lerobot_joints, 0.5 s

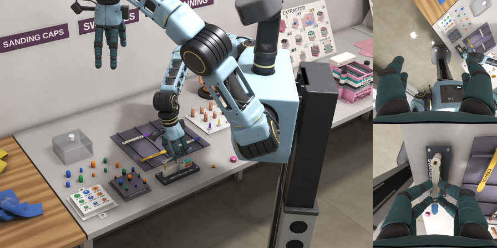R joints 86 50 -116 124 -98 70 -57, 306 -162 90, -20 1 -98, 64 -76 -14, 7, tips 19 -11 131, 19 12 131, -19 12 131, -19 -11 131. L joints 154 6 -139 47 -23 115 -64, 454 141 624, 0 0 -100, 0 -100 0, 112, tips 19 66 131, 19 -66 131, -19 -66 131, -19 66 131. Torso joints 772. Base. Camera 187 1280 1168, 5 -84 -55, -100 -8 3
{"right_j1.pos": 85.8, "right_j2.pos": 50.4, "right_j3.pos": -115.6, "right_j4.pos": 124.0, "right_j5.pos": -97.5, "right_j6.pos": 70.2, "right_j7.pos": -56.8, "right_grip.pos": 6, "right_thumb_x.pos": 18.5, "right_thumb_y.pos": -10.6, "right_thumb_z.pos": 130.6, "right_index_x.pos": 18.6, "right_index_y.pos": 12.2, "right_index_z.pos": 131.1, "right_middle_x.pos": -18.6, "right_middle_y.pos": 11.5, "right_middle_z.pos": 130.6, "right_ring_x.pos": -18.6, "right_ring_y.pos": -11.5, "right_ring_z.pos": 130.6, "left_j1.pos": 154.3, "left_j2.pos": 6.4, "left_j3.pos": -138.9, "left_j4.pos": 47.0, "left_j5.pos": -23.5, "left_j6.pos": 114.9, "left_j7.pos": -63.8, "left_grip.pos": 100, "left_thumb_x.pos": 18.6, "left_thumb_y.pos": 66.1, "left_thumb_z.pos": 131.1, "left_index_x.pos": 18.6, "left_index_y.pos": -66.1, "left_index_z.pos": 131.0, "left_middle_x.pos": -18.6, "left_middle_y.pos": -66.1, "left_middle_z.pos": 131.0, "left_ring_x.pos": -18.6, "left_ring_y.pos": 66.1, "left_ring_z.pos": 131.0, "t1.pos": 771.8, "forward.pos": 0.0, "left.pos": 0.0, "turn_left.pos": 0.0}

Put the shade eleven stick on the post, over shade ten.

{"right_j1.pos": 85.2, "right_j2.pos": 50.2, "right_j3.pos": -116.0, "right_j4.pos": 123.6, "right_j5.pos": -98.1, "right_j6.pos": 69.8, "right_j7.pos": -57.5, "right_grip.pos": 0, "right_thumb_x.pos": 18.5, "right_thumb_y.pos": -0.6, "right_thumb_z.pos": 126.3, "right_index_x.pos": 18.6, "right_index_y.pos": -4.9, "right_index_z.pos": 123.6, "right_middle_x.pos": -18.6, "right_middle_y.pos": -3.5, "right_middle_z.pos": 124.3, "right_ring_x.pos": -18.6, "right_ring_y.pos": 3.4, "right_ring_z.pos": 124.0, "left_j1.pos": 154.3, "left_j2.pos": 6.4, "left_j3.pos": -138.9, "left_j4.pos": 47.0, "left_j5.pos": -23.5, "left_j6.pos": 114.9, "left_j7.pos": -63.8, "left_grip.pos": 100, "left_thumb_x.pos": 18.6, "left_thumb_y.pos": 66.1, "left_thumb_z.pos": 131.1, "left_index_x.pos": 18.6, "left_index_y.pos": -66.1, "left_index_z.pos": 131.0, "left_middle_x.pos": -18.6, "left_middle_y.pos": -66.1, "left_middle_z.pos": 131.0, "left_ring_x.pos": -18.6, "left_ring_y.pos": 66.1, "left_ring_z.pos": 131.0, "t1.pos": 771.8, "forward.pos": -0.1, "left.pos": 0.0, "turn_left.pos": 0.0}
